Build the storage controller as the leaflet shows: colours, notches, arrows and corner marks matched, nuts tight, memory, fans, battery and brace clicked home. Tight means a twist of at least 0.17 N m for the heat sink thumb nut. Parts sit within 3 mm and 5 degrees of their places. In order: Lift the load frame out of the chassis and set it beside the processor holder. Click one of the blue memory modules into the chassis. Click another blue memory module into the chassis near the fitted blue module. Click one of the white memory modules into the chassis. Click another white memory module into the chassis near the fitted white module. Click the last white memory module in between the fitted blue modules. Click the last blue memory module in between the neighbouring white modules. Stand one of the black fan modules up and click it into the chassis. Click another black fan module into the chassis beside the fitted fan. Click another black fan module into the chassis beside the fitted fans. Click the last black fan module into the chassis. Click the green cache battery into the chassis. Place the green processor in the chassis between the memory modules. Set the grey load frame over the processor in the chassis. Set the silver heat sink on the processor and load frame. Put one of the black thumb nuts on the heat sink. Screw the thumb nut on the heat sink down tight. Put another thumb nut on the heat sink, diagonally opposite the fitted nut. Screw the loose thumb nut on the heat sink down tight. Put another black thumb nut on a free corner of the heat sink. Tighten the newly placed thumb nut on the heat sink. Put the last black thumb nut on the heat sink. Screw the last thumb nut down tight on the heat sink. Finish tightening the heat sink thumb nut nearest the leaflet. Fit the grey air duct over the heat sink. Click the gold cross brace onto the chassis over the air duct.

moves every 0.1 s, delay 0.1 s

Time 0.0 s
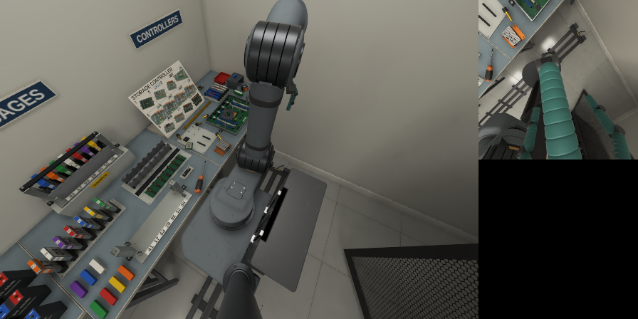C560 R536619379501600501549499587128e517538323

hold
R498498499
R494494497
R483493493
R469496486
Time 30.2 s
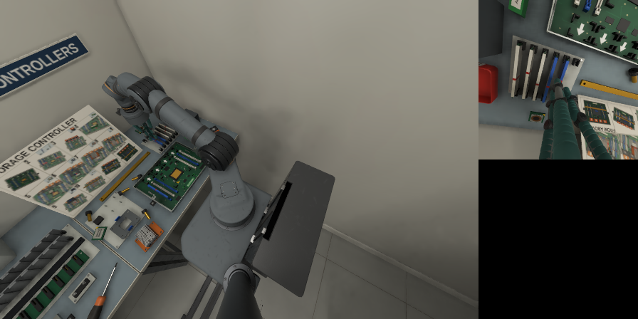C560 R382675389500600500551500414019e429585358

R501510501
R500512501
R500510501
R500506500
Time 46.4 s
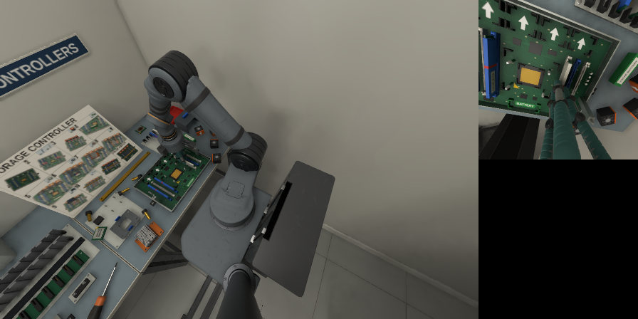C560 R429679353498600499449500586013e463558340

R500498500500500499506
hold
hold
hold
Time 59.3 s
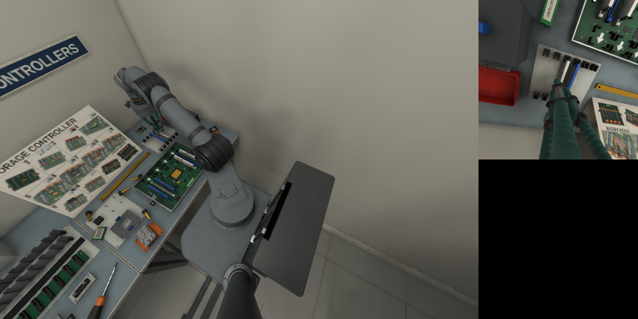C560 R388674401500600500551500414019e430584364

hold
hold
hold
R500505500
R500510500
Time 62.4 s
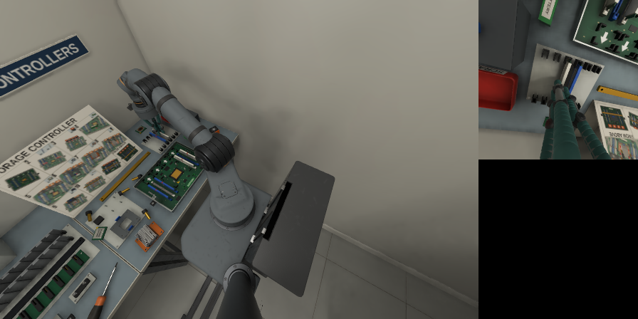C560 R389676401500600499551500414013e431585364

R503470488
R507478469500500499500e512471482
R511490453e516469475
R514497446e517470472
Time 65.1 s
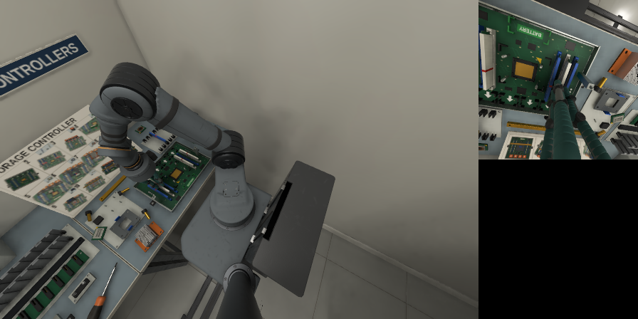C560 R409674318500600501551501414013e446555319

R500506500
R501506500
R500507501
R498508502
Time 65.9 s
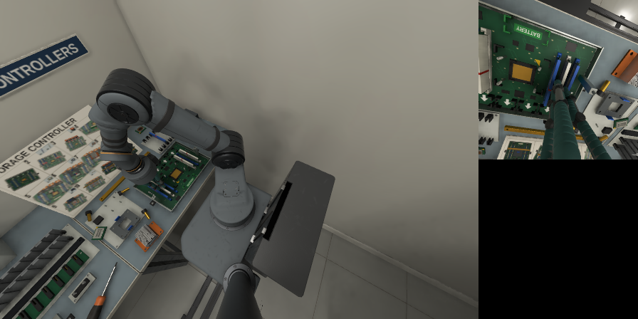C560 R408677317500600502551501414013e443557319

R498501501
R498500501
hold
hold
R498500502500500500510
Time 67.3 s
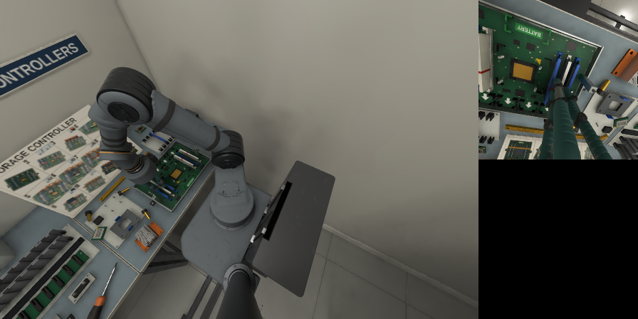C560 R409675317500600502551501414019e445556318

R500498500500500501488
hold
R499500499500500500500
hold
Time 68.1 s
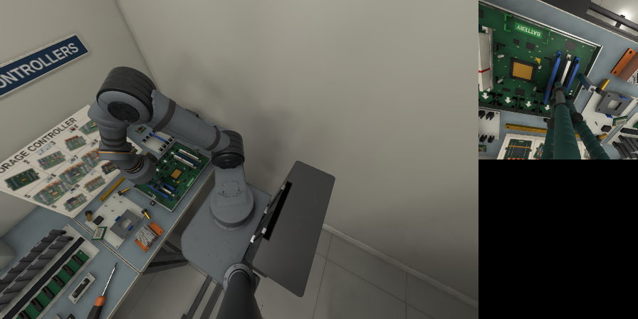C560 R408676317500600502551502414004e445556318

R501513500
R501516500
R501518501
R502515501
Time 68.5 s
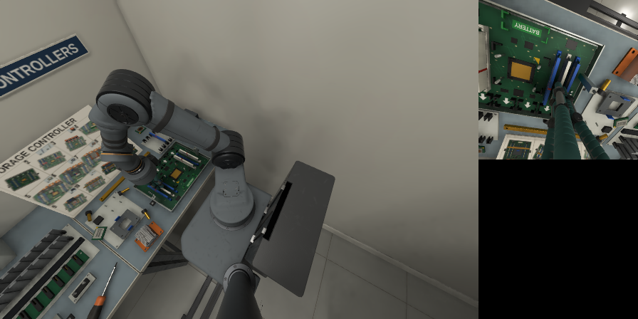C560 R407677317499600502551502414002e443557318

hold
hold
R503515502
hold
R503515503
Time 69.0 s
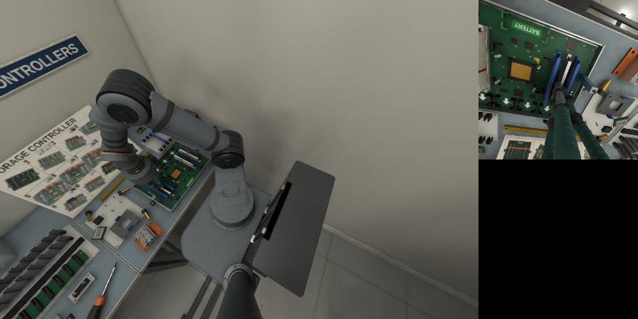C560 R407677318499600502551502414002e443557319

hold
hold
hold
hold
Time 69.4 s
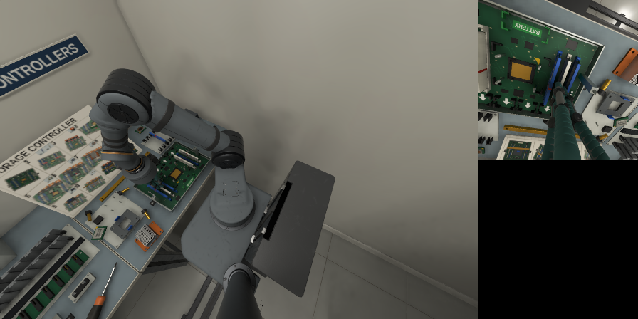C560 R407677318499600501551502414002e443557319

R503508502
R502500503501500498513
R500485508
R497472516500500500500
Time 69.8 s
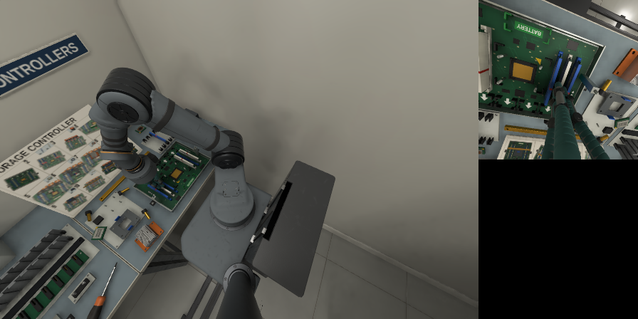C560 R409676318501600502551501414005e445556319

R491477532
R485490549
R481499557
R481501559500500500500
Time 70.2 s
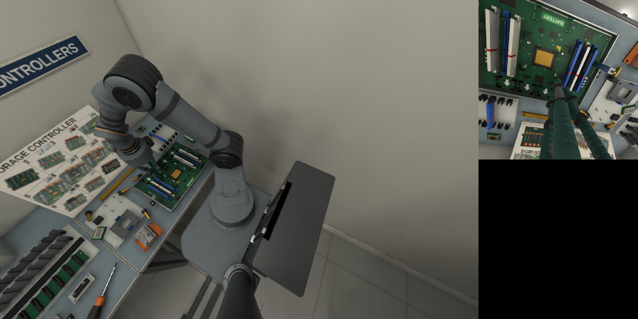C560 R403668338500600501551501414019e446555329

R482500559
R482500560500500501500
R481500559
R481500559
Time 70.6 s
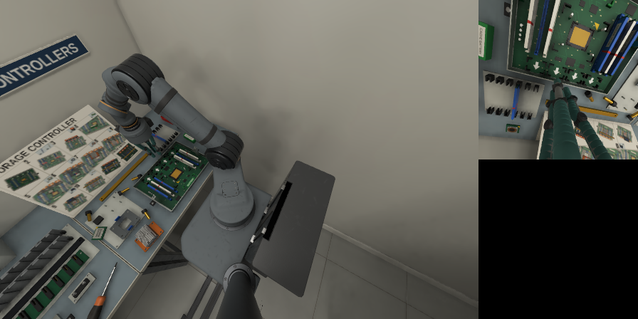C560 R395668364500600500551500414019e439562344

R481500558
R481501558
R483504552500501501500
R486507543
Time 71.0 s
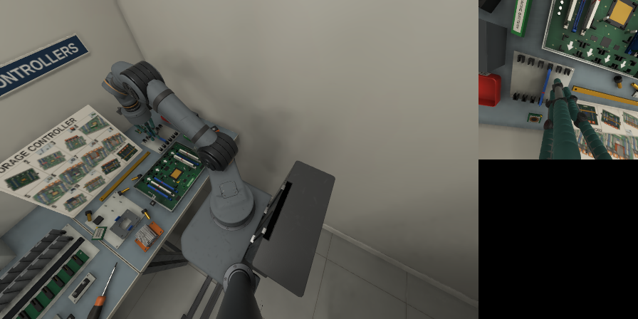C560 R387669389500600499551499414019e432575357

R491511525
R496513507
R499509500
hold
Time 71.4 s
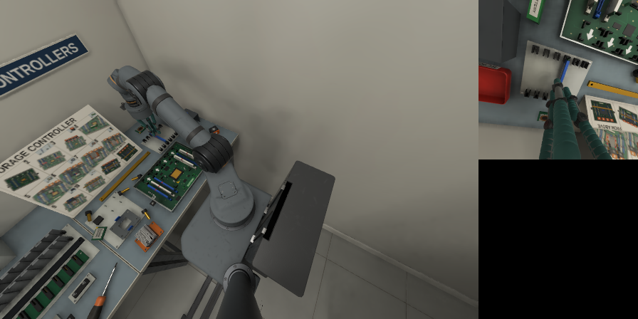C560 R385673395500600500551500414019e429581360

hold
hold
hold
hold
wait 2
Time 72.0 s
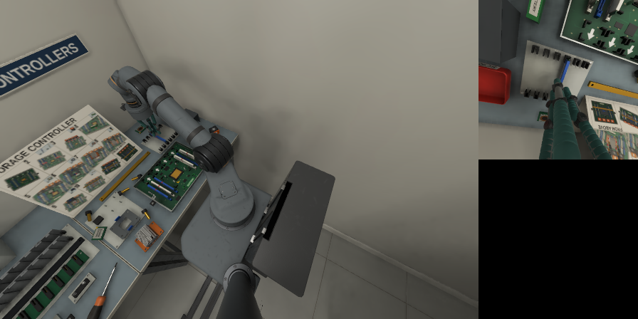C560 R385673395500600500551500414019e429581360

hold
hold
R499500499
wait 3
R500505500
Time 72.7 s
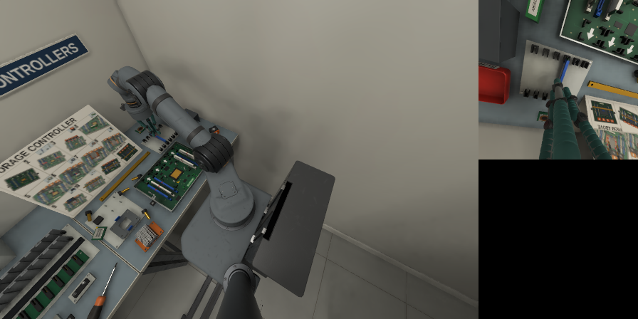C560 R385673395500600500551500414019e429581360

R500511500500499499500
R500513499
R500512499
R500507500
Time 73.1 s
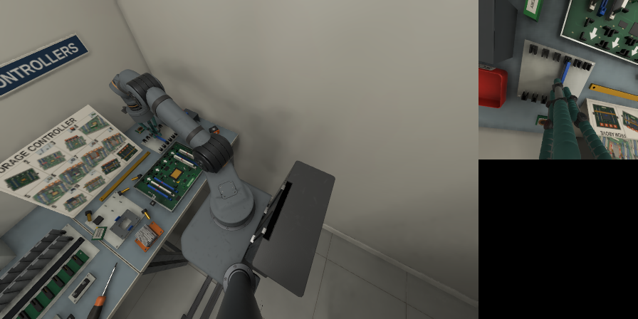C560 R385678395501600500552500414019e428583360

hold
hold
R500500500500500500489
hold
hold
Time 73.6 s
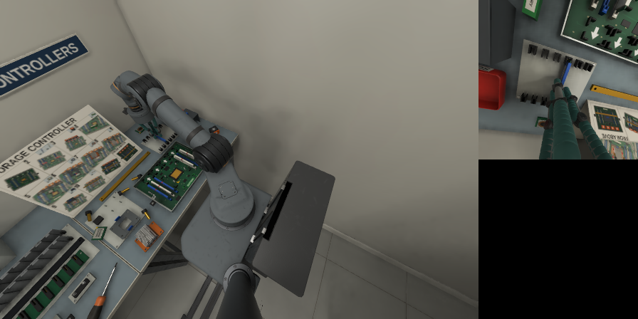C560 R385679395501600500551500414017e428584361

hold
hold
hold
hold
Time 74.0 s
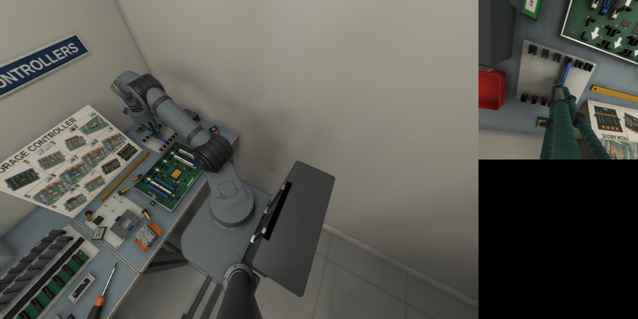C560 R385679395501600500551500414013e428584361

hold
R500494500
R501486499e505495499
R504476497
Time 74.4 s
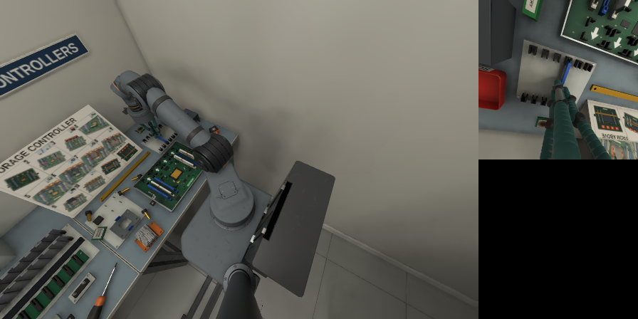C560 R385677395501600500551500414013e429583360

R510470493
R524478482
R537490472
R545497468
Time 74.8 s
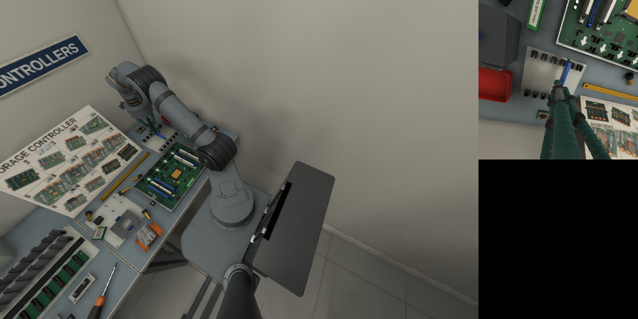C560 R390668391500600501551501414013e435574357

R547499466499500500500
R546500465
R546500465
R546500466
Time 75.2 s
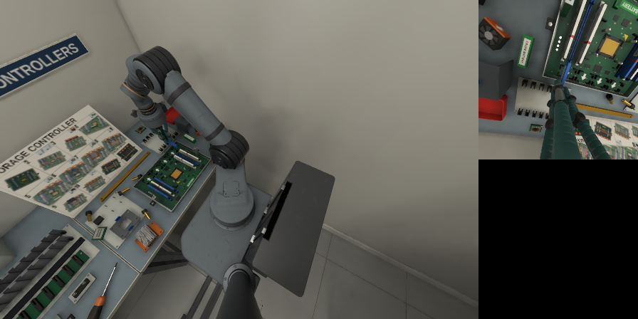C560 R410667376499600501552502414013e451559349

R545501467
R538506473e527490487
R528511480
R515513489
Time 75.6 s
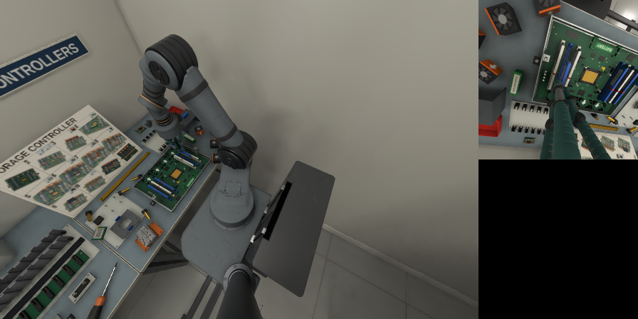C560 R429668362499600501552502414013e465552342

R504513497
R500509500
hold
hold
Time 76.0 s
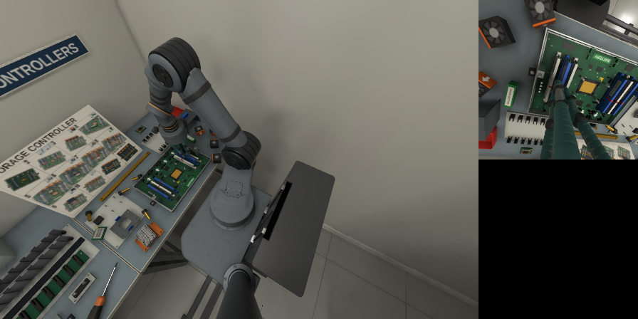C560 R433673359500600500552500414013e465553342

hold
hold
hold
hold
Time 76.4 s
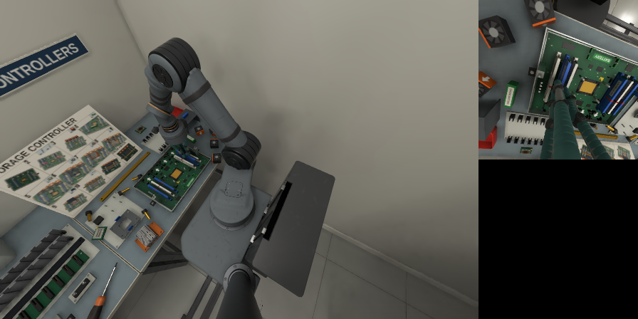C560 R433673359500600500552500414013e465553342

R499503500501500501500
R498506500
R499507500
R499506500
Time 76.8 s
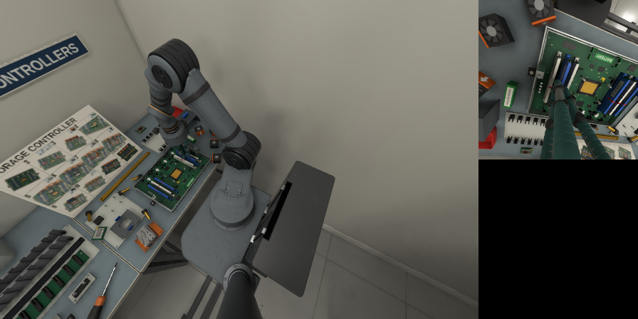C560 R432675359499600501551501414013e464553342

R500506500
R499507501500500501504
R499508501
R499509501
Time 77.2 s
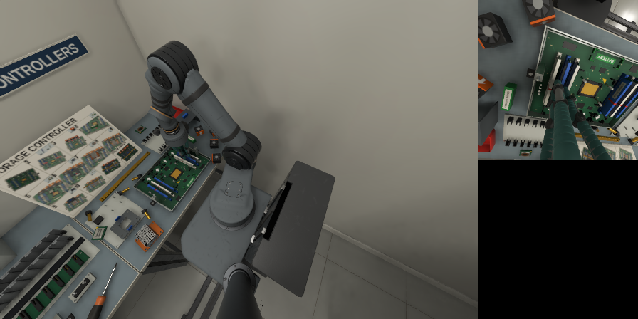C560 R432677359499600500551501414013e463555343

hold
hold
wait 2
R498503501
R498500501
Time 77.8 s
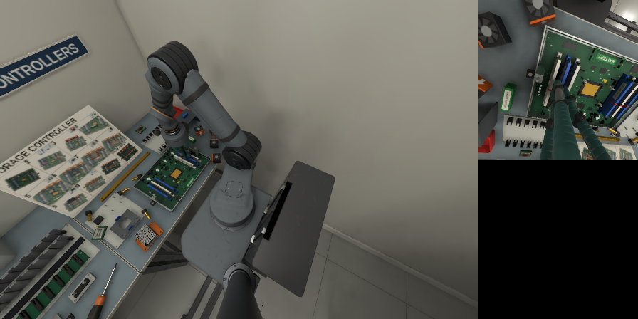C560 R432677360498600501551501414013e463555344

hold
hold
R498500501500500500510
R498500501500500500506
hold
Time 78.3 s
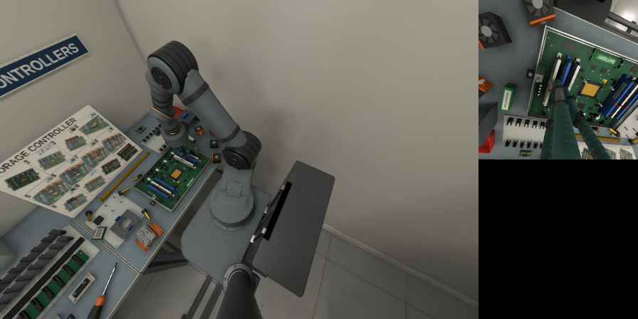C560 R432677359498600501551501414015e463555343

R500500500
hold
hold
hold
R500497500
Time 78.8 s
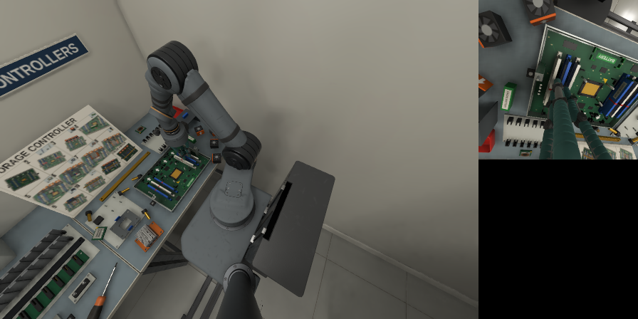C560 R432677359499600501551501414019e463555343

R500494500
R500495500
R500498500500500500488
hold
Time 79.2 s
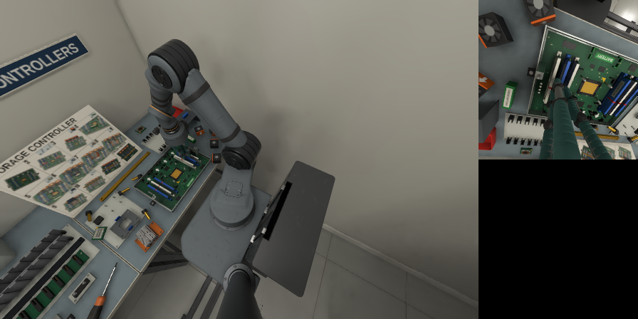C560 R432675359498600501551501414019e464554342

R500500499
hold
R500501499
R500504500
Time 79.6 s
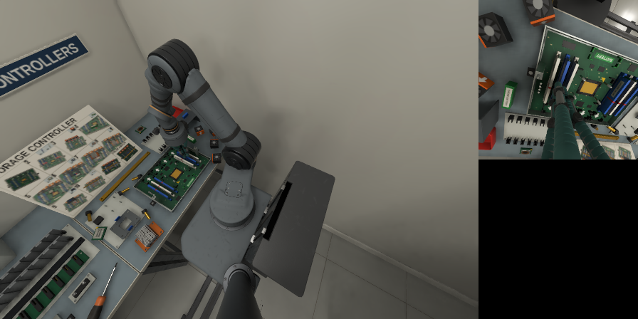C560 R432675359498600501551501414004e464554342

R500507500
R499510500
R500513500
R500516500
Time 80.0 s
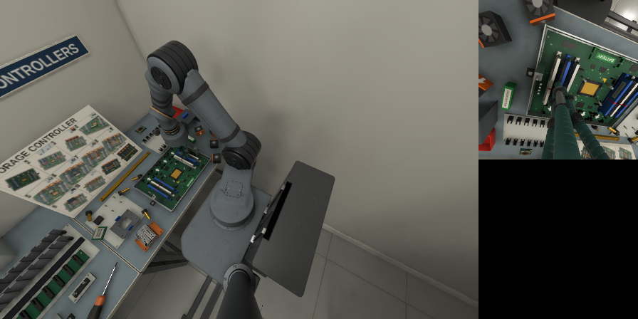C560 R431676360498600501551502414002e462555343

R500518500
R500515500
hold
hold
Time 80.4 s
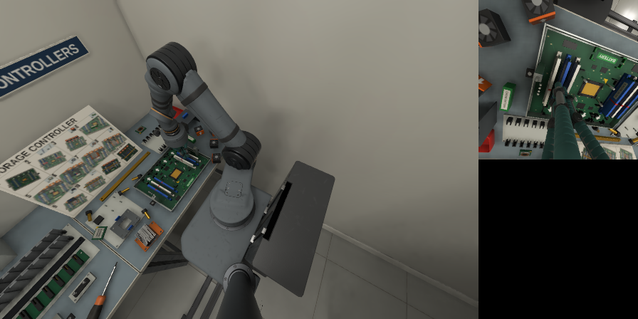C560 R431678360498600501551502414002e461556344

R500509500
R501500500500500499500
R501484501
R503467503500502500540
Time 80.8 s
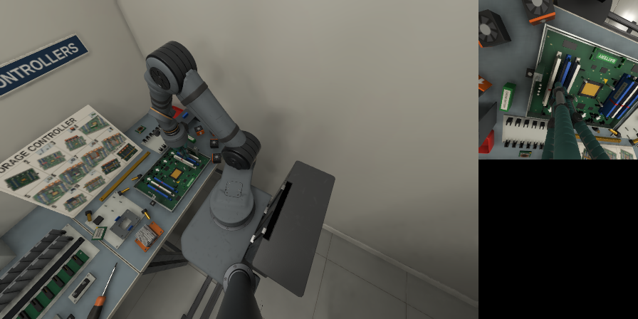C560 R432676359499600501551501414003e463555343

R509460509501507501540
R515463518501511502540
R524474531502518502540
R532485540502525503540
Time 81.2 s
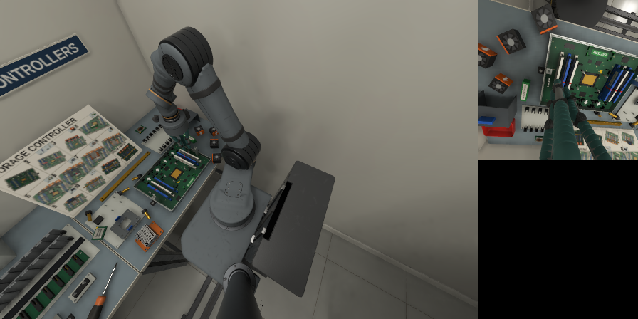C560 R439660367497600503536504407025e477546340

R536493545503529503540
R538498547503529504533
R537500547503529505500
R536502546502529505500e524507517
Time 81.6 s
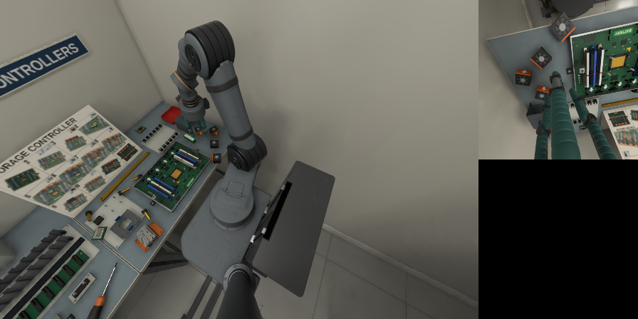C560 R453658385493599508498508400056e486546344

R533511541502525504500
R527522533502520504500
R517532522502513503500
R508536511501507501500
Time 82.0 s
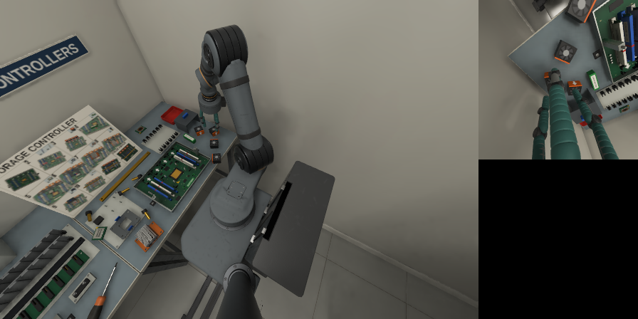C560 R466665402490599513462508408067e493550353

R503529504
R500519501
R499509499
hold
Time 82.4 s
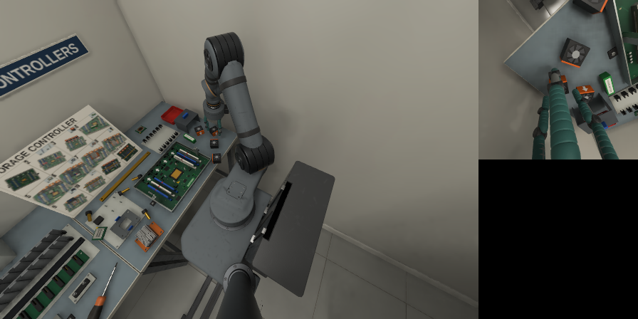C560 R468676403490599513459508409067e492557361

hold
hold
hold
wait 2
R500507501
